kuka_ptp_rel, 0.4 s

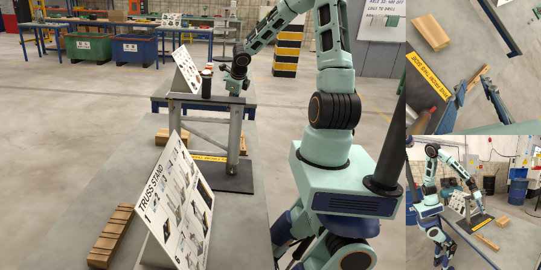R joints 86 25 39 120 -70 32 29, 293 -465 247, 5 -50 -86, -39 -80 45, 40. Torso joints 391. Base. Camera 322 783 671, 7 -90 -42, -99 -10 4

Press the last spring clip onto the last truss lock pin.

PTP_REL {A1 3.36, A2 6.94, A3 -7.94, A4 5.46, A5 -33.01, A6 -10.16, A7 9.85}
